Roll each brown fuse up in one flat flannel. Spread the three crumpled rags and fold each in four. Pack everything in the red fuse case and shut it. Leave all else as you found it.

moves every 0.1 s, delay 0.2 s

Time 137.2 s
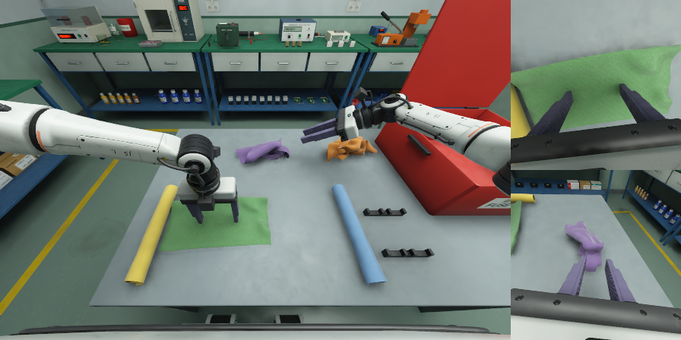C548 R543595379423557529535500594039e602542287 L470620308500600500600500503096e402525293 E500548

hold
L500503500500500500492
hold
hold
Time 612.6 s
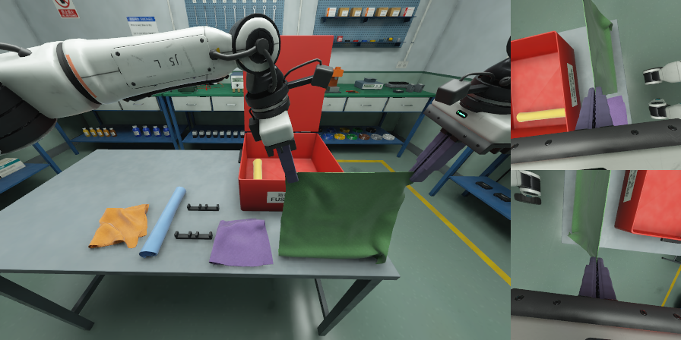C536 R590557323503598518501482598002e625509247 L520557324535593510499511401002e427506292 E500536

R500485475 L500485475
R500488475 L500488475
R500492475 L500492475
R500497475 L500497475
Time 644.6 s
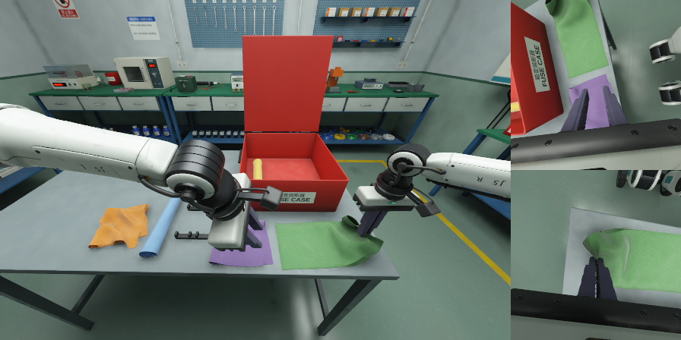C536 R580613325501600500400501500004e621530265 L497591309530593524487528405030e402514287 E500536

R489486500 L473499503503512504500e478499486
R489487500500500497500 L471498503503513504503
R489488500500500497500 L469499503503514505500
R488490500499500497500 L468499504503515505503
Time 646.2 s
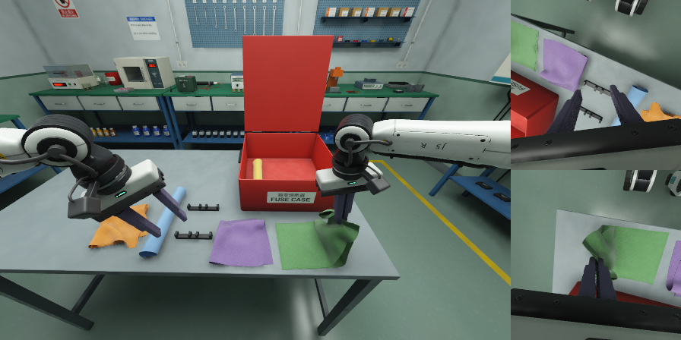C536 R557597324521598500402521500004e602520282 L442588315524596516413529459061e368524255 E500536

R482505500500500495500 L473499503502513504500
R482506500500500495500e475497513 L476499503502511503503
R483506500500500495500 L478499503502510503500
R485505500500499496500 L481499502501509502503
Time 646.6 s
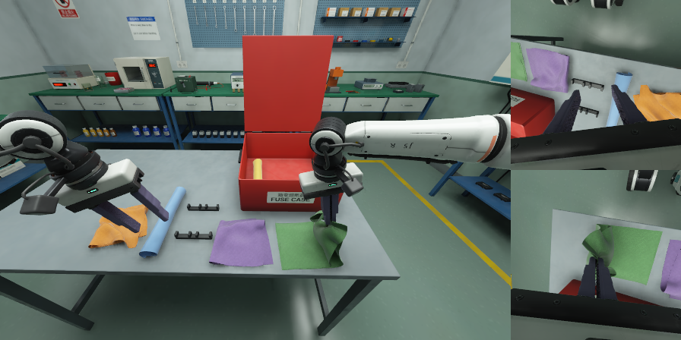C536 R549599325528596499404528500004e592519288 L429588317522596515406525479067e365527250 E500536

R488505500500500496500 L484499502501508502500
R492503500 L489499501501505502500
L495500501500502501500
hold
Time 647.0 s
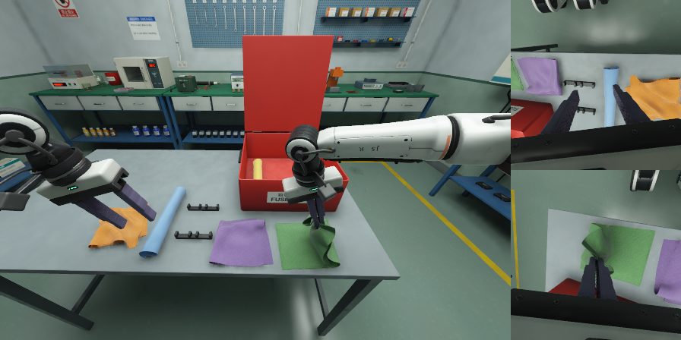C536 R543601325534594499406534500004e584519292 L422587318521597514403522492070e364528247 E500536

R500500500
hold
hold
hold
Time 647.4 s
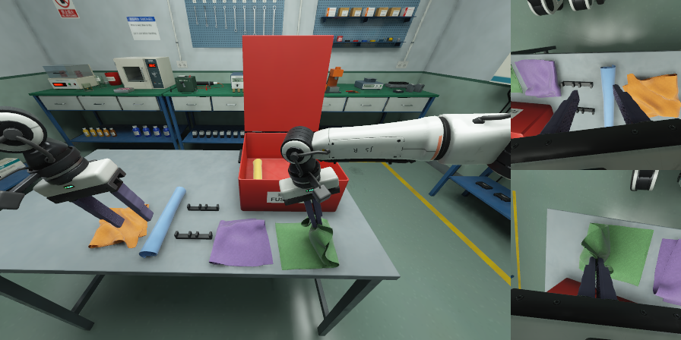C536 R542601325534594499406534500004e584519292 L421587318521597513403522492070e364528248 E500536

hold
R497502500501504499500
R494504500503508499500
R492506500504511500500
R490507500505512500500
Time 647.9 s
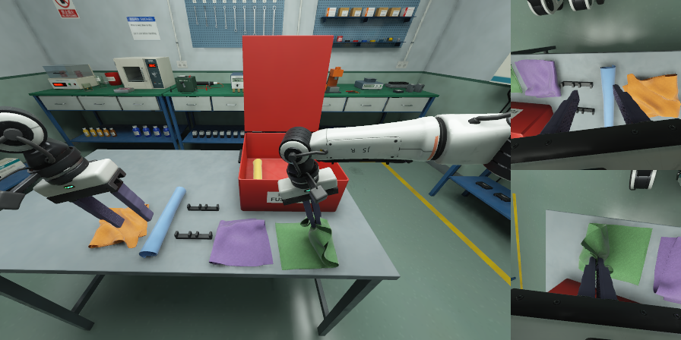C536 R541602325534594499406534506004e583520292 L421587318521597513403522492070e364528248 E500536

R489507500505513500500
R489507500505514500500
R489507500505514500500
R489507500505514500500
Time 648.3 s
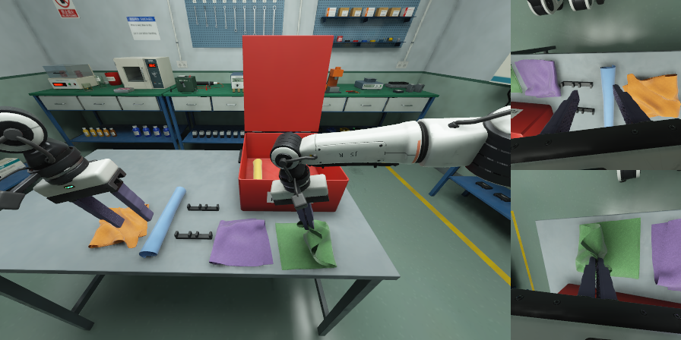C536 R536605325534594499410533527004e579521294 L421587318521597513403522492070e364528248 E500536

R490507500505513500500
R491506500505512500500
R492505500504510501500
R494504500503508501500
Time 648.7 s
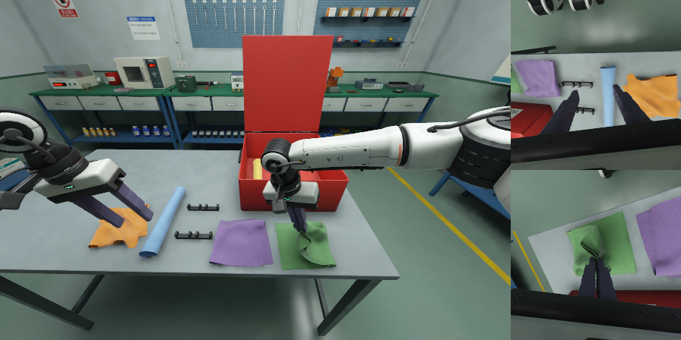C536 R532608325535594499417531547004e574523295 L421587318521597513403522492070e364528248 E500536

R497502500
hold
R500500499500501500500
hold
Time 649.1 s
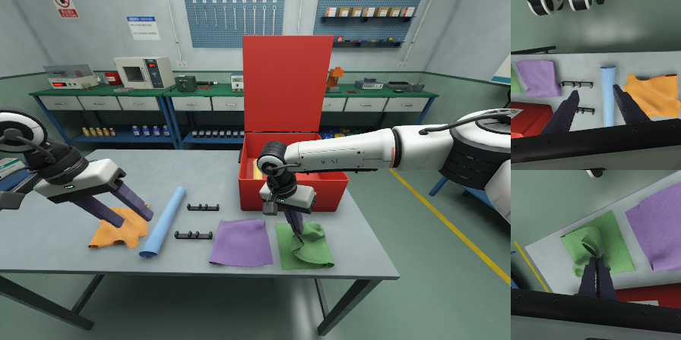C536 R530609325534594500421529553004e573524296 L421587318521597513403522492070e364528248 E500536

R500500500
hold
Re500505501
Re503511501
R500500500500500499500e503514501 Le500496499
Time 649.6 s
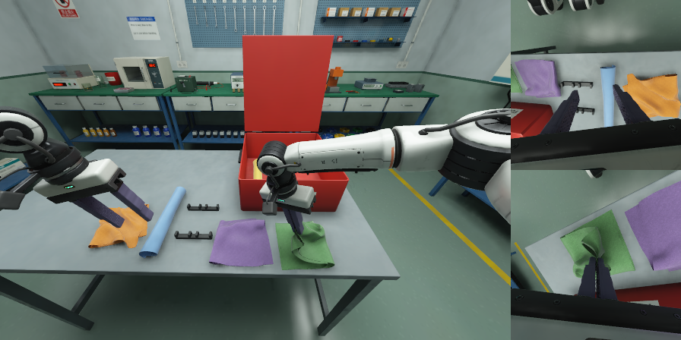C536 R530609325534594499421529554004e573525296 L421587318521597513403522492070e364528248 E500536

R499501500500498497500
R497501500500496494500
R495502500500495492500
R495503500500494490500
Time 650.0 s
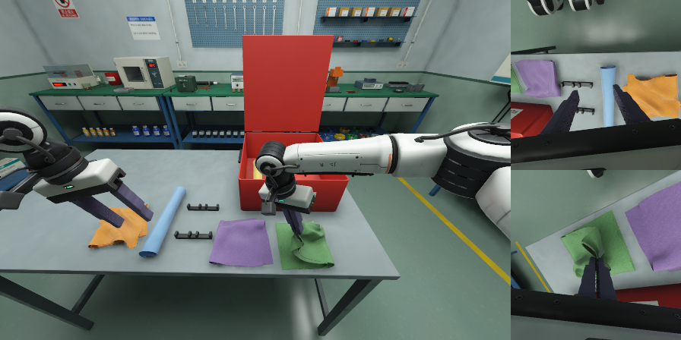C536 R530609325537593500421531552004e571528297 L421587318521597513403522492070e364527247 E500536

R495503500500494489500
R494503500500493488500
R493503500499493488500
R493504500498493487500
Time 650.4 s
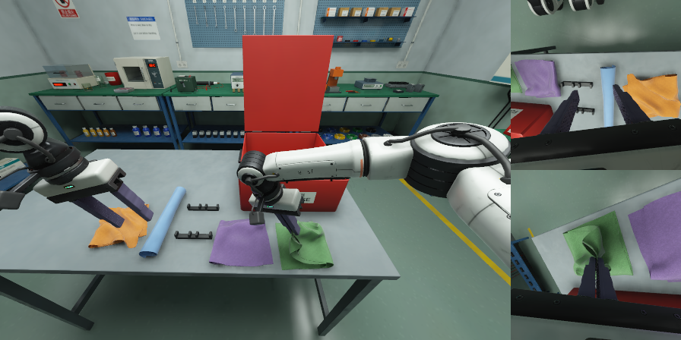C536 R528610325550586503422544545004e559530298 L421587318521597513403522492070e364527247 E500536

R494504500498492487500
R494504500498492488500
R494503500498493488500
R494503500497494488500
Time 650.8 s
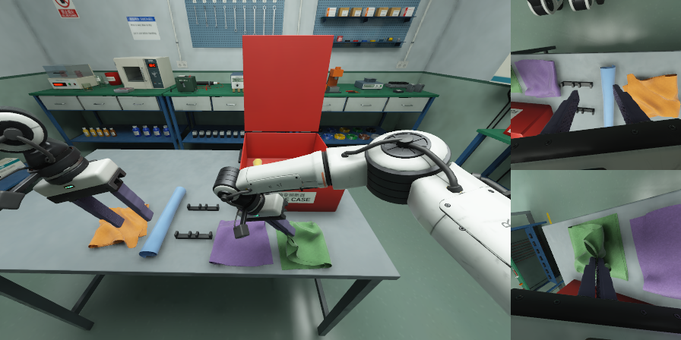C536 R525612324566575508428560535004e545533297 L421587318521597513403522492070e364527247 E500536

R494503499497494489500
R495502499498494490500
R496502500498495492500
R497502501498497494500e489513495
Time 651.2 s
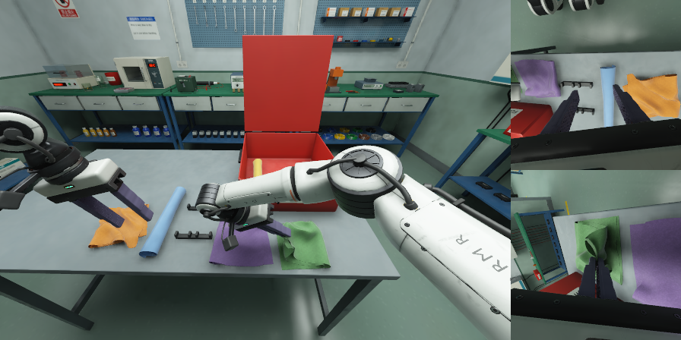C536 R522613324577563511437573526004e533539295 L421587318521597513403522492070e364527247 E500536

R498501500499498496500
hold
hold
hold
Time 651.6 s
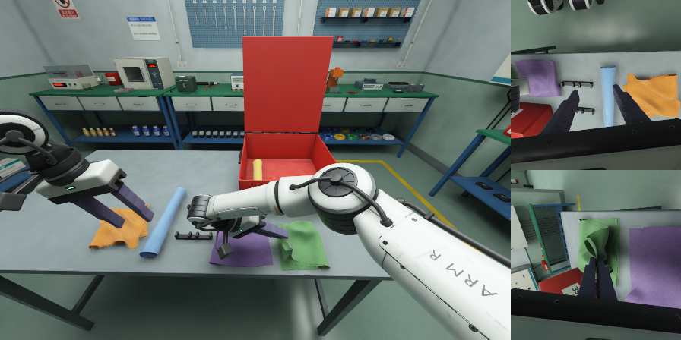C536 R521615324581557513442578521004e530543293 L421588318521597513403522492070e364527247 E500536

hold
R499500502503501500500
R498499503506501501500
R498499504508501502500
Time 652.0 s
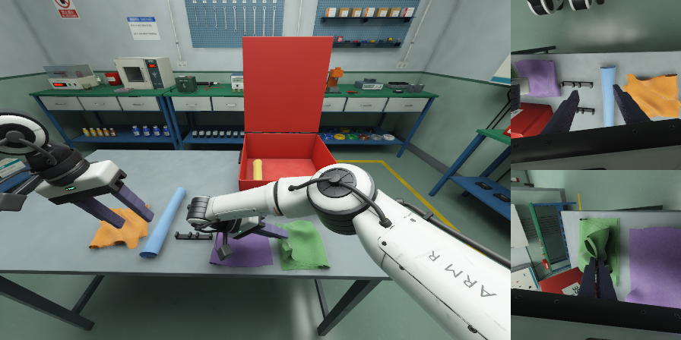C536 R521615325581557514442578523004e530543293 L421588318521597513403522492070e364527247 E500536

R498499505509502503500
R497499505510503503500
R497499505511502503500
R497499505510502503500
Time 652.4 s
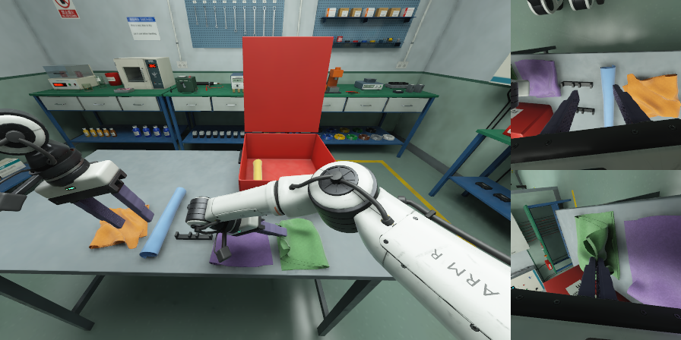C536 R520614327579558519440571535004e530542293 L421588318521597513403522492070e364527247 E500536

R498499505509502503500
R498499504508502503500
R499499503506501502500
R500500502503501501500
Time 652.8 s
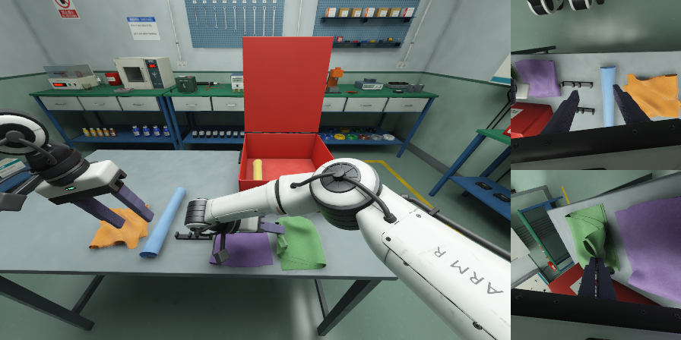C536 R519614329577558525438563547004e531541294 L421588318521597513403522492070e364527247 E500536

R500500501
hold
hold
R501502498499499500500
